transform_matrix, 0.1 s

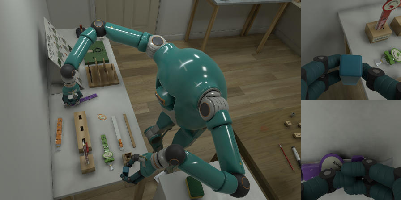R 551 -295 13, 2 1 -100, 100 5 2, 0, tips 0 -4 125, 12 -2 125, -12 -1 125. L 508 280 172, 59 -37 -72, -54 -84 0, 18, tips 0 17 145, 12 -17 146, -12 -17 146. Base. Camera 714 620 1040, -42 -53 -74, -85 51 11
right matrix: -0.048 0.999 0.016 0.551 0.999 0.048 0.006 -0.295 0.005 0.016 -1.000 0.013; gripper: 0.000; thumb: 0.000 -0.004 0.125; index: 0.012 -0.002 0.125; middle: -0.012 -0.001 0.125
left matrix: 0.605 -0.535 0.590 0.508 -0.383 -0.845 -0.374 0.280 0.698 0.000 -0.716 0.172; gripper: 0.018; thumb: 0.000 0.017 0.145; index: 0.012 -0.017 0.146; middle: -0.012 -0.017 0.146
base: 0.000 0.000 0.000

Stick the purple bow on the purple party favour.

right matrix: -0.051 0.999 -0.012 0.546 0.999 0.051 0.000 -0.297 0.000 -0.012 -1.000 -0.009; thumb: 0.000 0.009 0.118; index: 0.012 -0.010 0.122; middle: -0.012 -0.009 0.123
left matrix: 0.606 -0.535 0.588 0.511 -0.384 -0.845 -0.373 0.279 0.697 0.001 -0.717 0.172; gripper: 0.003; thumb: 0.000 -0.010 0.131; index: 0.012 0.005 0.137; middle: -0.012 0.007 0.136
